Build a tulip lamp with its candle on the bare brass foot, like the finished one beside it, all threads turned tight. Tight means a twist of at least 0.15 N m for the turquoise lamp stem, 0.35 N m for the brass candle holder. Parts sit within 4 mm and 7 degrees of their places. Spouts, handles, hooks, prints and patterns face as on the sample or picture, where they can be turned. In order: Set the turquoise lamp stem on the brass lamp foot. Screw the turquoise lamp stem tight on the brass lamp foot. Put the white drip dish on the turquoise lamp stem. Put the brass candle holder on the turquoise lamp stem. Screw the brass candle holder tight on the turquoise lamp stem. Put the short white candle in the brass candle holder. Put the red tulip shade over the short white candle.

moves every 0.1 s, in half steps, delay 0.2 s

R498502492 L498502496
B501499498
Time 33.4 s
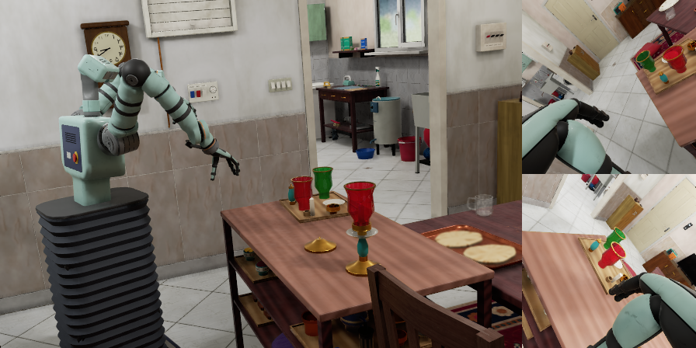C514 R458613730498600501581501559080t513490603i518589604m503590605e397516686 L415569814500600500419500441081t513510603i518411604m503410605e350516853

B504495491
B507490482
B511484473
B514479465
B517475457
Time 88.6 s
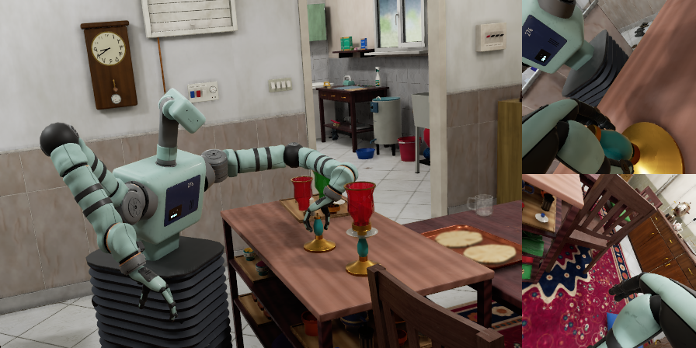C514 R424653552493600506588509453080t513490603i518589604m503590605e370549583 L536656687499600500600501503038t513486604i518436605m503435605e523605746

L497502501500536500500
L497502501500564500500t500496500i500503500m500501500
L497502501500584500500t501483496i500510497m500504498
L496502500500596500500t502472491i500517495m500508497
L496500500500602500500
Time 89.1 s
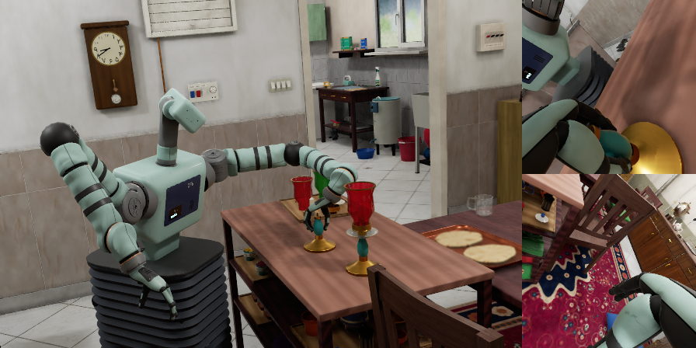C514 R424652553493600506588509453080t513490603i518589604m503590605e370549583 L536656688500600500597500476031t513483605i518439606m503440605e523601741

L496500500501602498500i499515495m500508498
L495500502501602498500t501476493i499514496m501507499
L495500502502602501500t500480494i499512497m501505499
L497500503502602501500t499484496i499508498m501503499
L497500503500602500500t498488498i499506499m500502500
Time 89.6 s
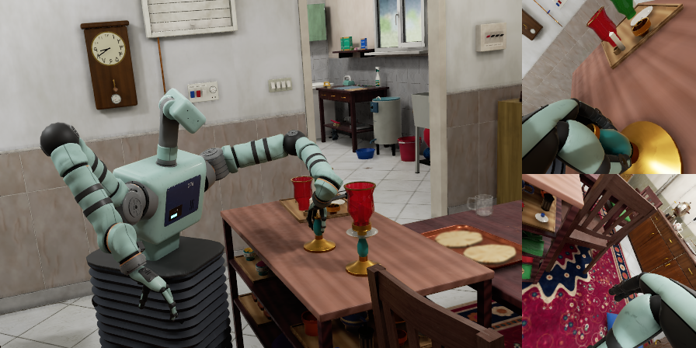C514 R424653552493600506588509453080t513490603i518589604m503590605e370549583 L537656687500600499547499412027t514481604i518442605m503442604e523589729

L497500503500602500500t498492498i499504499m500501499e491468522
L497500503500602500500t498494499i500503500m500501500
L496502505500602500500t497496499i500502500m500501500
L496502505500600500500
L498502504500600500500t497495499i500503499
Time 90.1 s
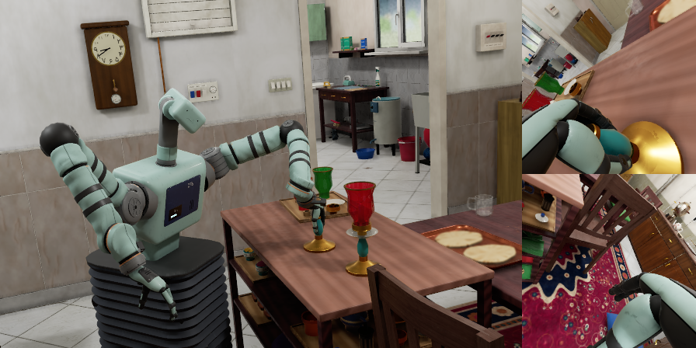C514 R424653552493600506588509453080t513490603i518589604m503590605e370549583 L536656687500600500454500411028t515481605i518440605m504441605e521580733

L498502504500602500500
L498502506497602501500
L498502506497602501500t498493499i499504499
L498502506500602500500t499491498i499506499m500503499
L498502504500596500500t499490498
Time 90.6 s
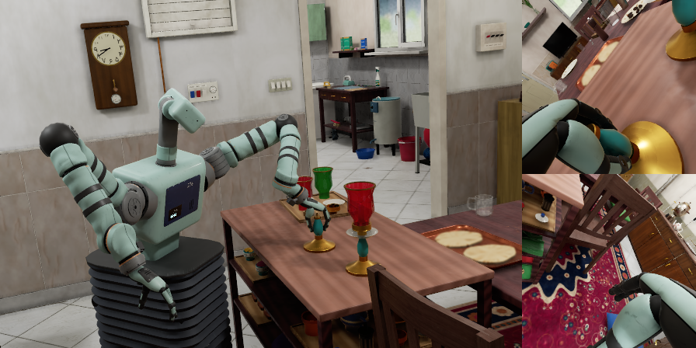C514 R424653552493600506588509453080t513490603i518589604m503590605e370549583 L536656687500600501401500487029t514482604i518440605m503440605e516578752

L498500504498560499500
hold
Lt498492498
Lt498493499
Lt498495499i500504499m500502499
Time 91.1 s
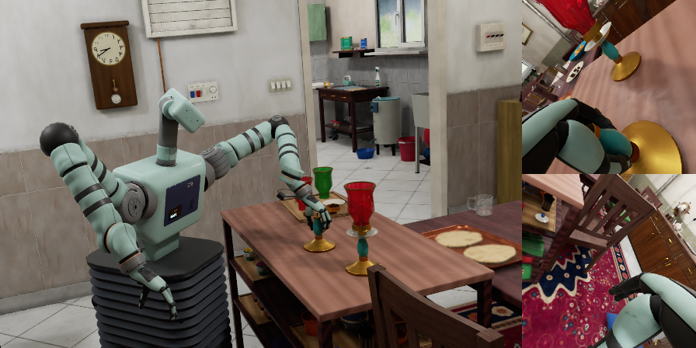C514 R424652552493600506588509453080t513490603i518589604m503590605e370549583 L536656687501600501418500558028t514481604i518440605m503440605e510580767

L498500504497494501500t500498500i500501500m500501500
L498500506497484501500t500501500i500499500m500499500
L498500506500460500500i500499500m500499500
L497502503502436501500t500502500i500498500m500498500
L497502501500416500500t500503500i500498500m500497500e529484430
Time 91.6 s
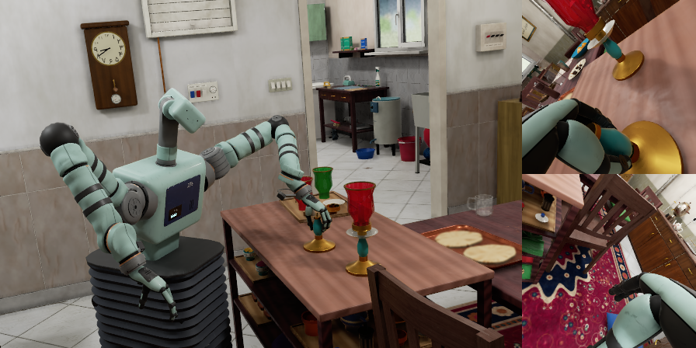C514 R424653552493600506588509453080t513490603i518589604m503590605e370549583 L536656687500600500415500553030t514482605i518439606m503440605e510580767

L500500500501404498500t500504500i499497500m500496500
L498502499501400498500
L498502499500400500500t499502500i500499500
L497500501500400500500
L497502501502400501500
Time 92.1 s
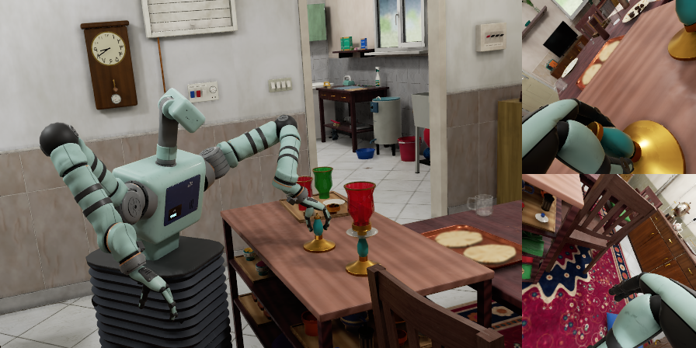C514 R424653552493600506588509453080t513490603i518589604m503590605e370549583 L536656688500600500401500486037t514485605i518435606m503436605e518578748

L497502501502400501500
L499502502500400500500t499500500
L499502502500400500500
L499502502500402500500
L499502502500402500500
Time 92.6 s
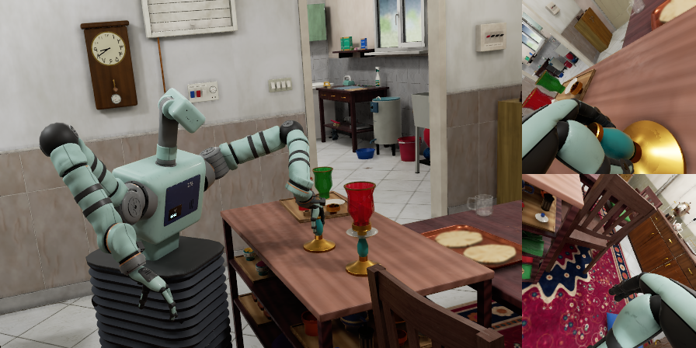C514 R424653552493600506588509453080t513490603i518589604m503590605e370549583 L536656688500600500464500407039t513486605i518435606m503435605e521582732

L499502502500402500500
L499502502500402500500
L498502504500400500500
L498504504500400500500
L498504504500402500500
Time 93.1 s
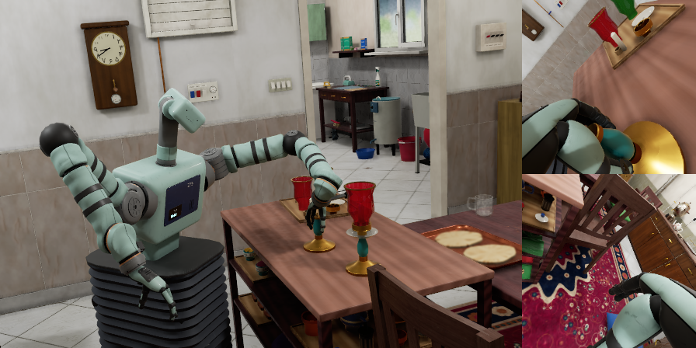C514 R424653552493600506588509453080t513490603i518589604m503590605e370549583 L536656687500600500547500412039t513486605i518435606m503435605e523591731

L498502504500402500500
L498502504500408500500
L499502502500442500500
hold
hold
